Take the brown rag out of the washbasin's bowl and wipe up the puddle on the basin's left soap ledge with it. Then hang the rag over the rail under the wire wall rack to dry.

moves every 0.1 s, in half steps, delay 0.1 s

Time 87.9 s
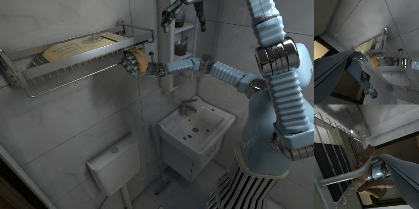C537 R471571430514413454414512451000t517581626i526597628m508596629r489590622l472593606e569612492 L523542418500600500599500487108t516477626i525345627m507345627r489344622l472344603e581552367

R494504500471500481500t501517493i497489496
R493504498471500481500t500512495i497492497m499492497
R494502500469500480500t500510496i498493498m499493497
R494502500469500480500
R494502500470498482500t500512495i498492497m499492497e494528495
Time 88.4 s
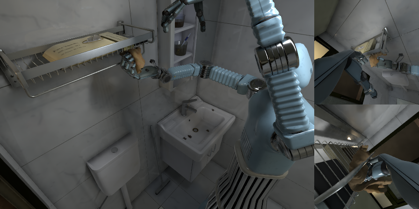C537 R468572432496402480416514448000t517581626i526597628m507595629r489590622l472593606e568621493 L523542419500600500599500487108t516477626i525345627m507345627r489344622l472344603e581552367

R492502500471494481500t501514494i498491497m499491497
R492500502471488481500t501513495m499492497
R493502504472484483500t500510496i498493498
R493500504472484483500
R490500503474484483500
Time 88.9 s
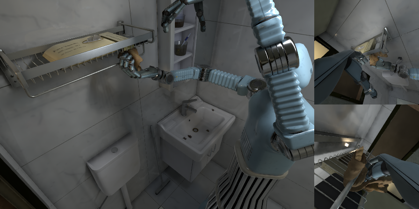C537 R465573434479402506424512436000t516581626i525597628m507595629r489590622l472593606e567627492 L523542419500600500599500487108t516477626i525345627m507345627r489344622l472344603e581552367

R492500502474484483500
R497500503473488481500
R500500500473494479500
R500498500474500476500
R500500500475500474500
